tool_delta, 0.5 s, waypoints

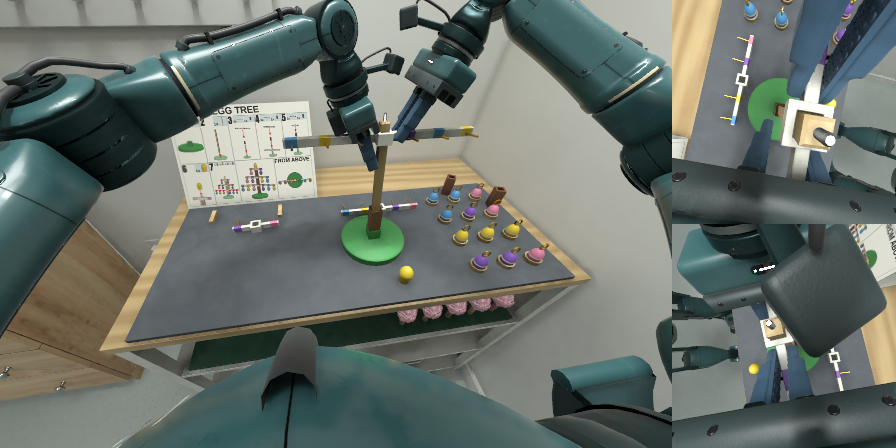R 116 167 409, -45 89 -7, -16 -1 99, 10. L 67 220 407, 37 93 6, 15 0 -99, 26. Base. Camera 1339, 0 70 71, 100 0 0

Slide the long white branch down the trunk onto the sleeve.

R495502501498498502490 L503503418501502501502 B500500500
